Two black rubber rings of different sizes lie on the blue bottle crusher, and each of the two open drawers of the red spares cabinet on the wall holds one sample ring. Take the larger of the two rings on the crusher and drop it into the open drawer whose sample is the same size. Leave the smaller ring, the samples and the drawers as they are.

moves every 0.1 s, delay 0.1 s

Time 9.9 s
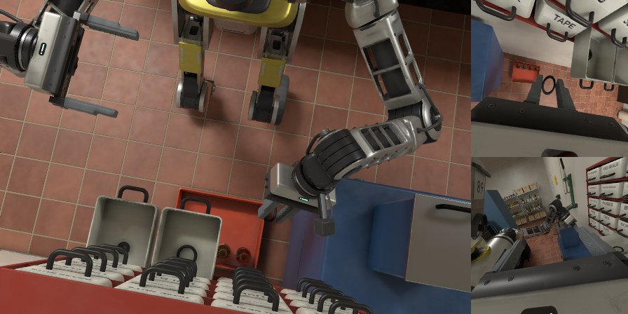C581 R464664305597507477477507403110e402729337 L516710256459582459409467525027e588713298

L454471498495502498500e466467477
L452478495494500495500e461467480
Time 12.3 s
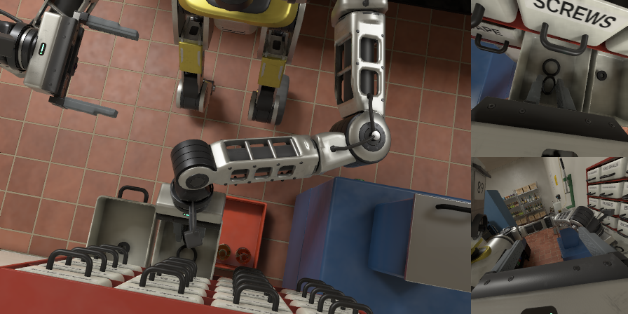C581 R464664305597507477477507403110e401729337 L483720245491585448401500516027e557692287

L500500500500500500521
hold
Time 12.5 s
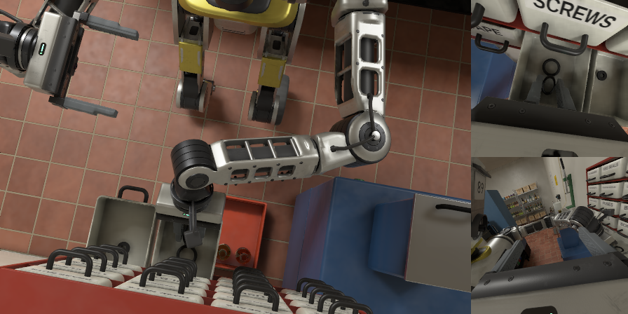C581 R464664305597507477477507403110e401729337 L483720245491585448401500516041e557692287

hold
hold
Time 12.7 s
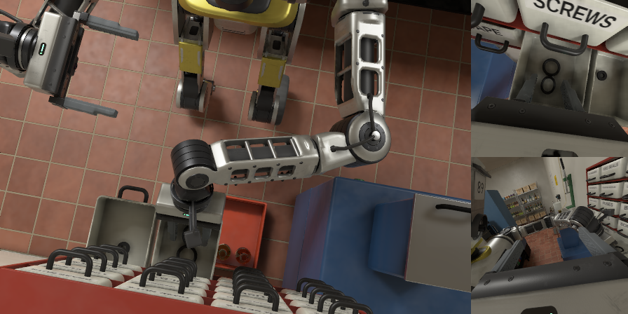C581 R464664305597507477477507403110e401729337 L483720245491585448401500516048e557692287

hold
L500496501
L500491502
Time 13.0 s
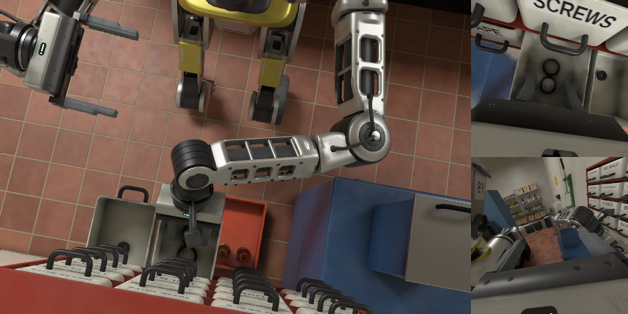C581 R464664305597507477477507403110e401729337 L484719245491585448401500516048e557691287

L500484504
L501477507500500500507
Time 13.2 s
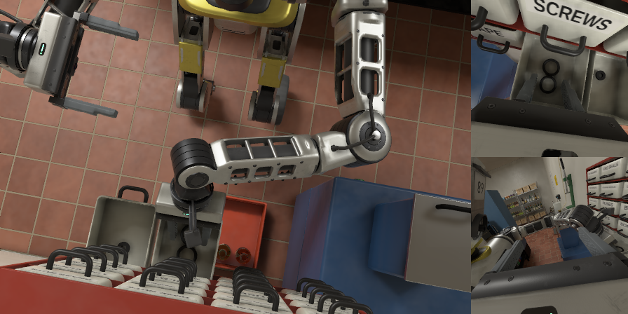C581 R464664305597507477477507403110e401729337 L484717245491585448401500516048e556690287

L502470514
L504466521500500500524
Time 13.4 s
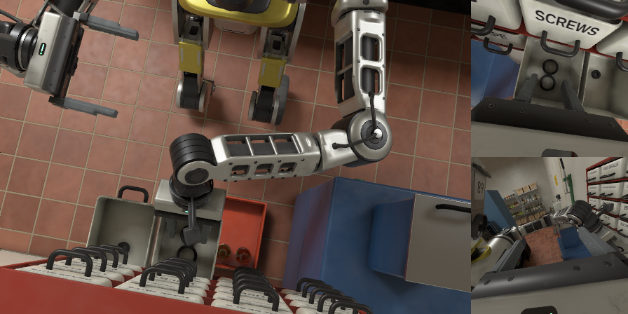C581 R464664305597507477477507403110e401729337 L484711247491585448401500517055e556687287

L505467527e504473502
L506472531501500500511e509462505
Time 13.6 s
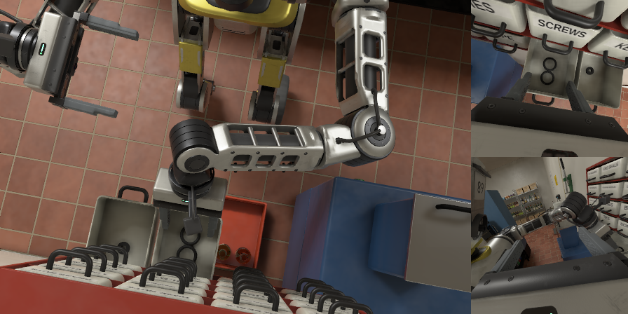C581 R464664305597507477477507403110e401729337 L485704252491585448401500517079e557681288

L505479529e509466506
L505485524e507474506
